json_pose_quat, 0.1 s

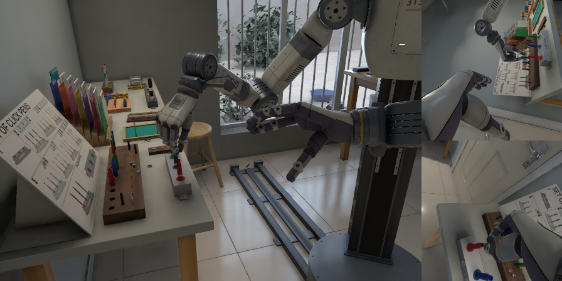R 441 -564 123, -2 -12 -99, 98 -20 0, 0, tips 15 39 124, 17 55 125, 7 44 69, -10 41 61, -21 40 56. L 563 -299 208, 48 -71 -52, 51 71 -49, 96, tips 15 12 123, 21 -106 124, 4 -106 125, -13 -107 122, -28 -104 102. Base. Camera 1085 -207 453, -85 -35 -39, -36 93 -4
{"right": {"position": [0.441, -0.564, 0.123], "rotation": [0.038, 0.773, 0.632, -0.046], "gripper": 0.000, "thumb": [0.015, 0.039, 0.124], "index": [0.017, 0.055, 0.125], "middle": [0.007, 0.044, 0.069], "ring": [-0.010, 0.041, 0.061], "little": [-0.021, 0.040, 0.056]}, "left": {"position": [0.563, -0.299, 0.208], "rotation": [0.346, 0.159, 0.856, -0.349], "gripper": 0.096, "thumb": [0.015, 0.012, 0.123], "index": [0.021, -0.106, 0.124], "middle": [0.004, -0.106, 0.125], "ring": [-0.013, -0.107, 0.122], "little": [-0.028, -0.104, 0.102]}, "base": [0.000, 0.000, 0.000]}

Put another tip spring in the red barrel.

{"right": {"position": [0.441, -0.564, 0.121], "rotation": [0.050, 0.771, 0.634, -0.032], "thumb": [0.015, 0.041, 0.123], "index": [0.017, 0.052, 0.124], "little": [-0.021, 0.040, 0.055]}}
